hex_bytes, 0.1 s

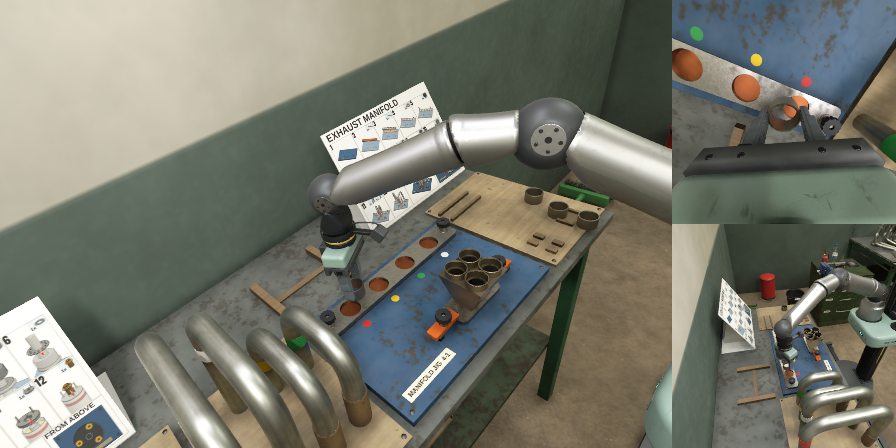R -65 615 623, 6 100 -7, -34 -4 -94, 44. Base. Camera 675, -10 58 81, 99 16 0

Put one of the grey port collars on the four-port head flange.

7E88528398038027D9B05800800800
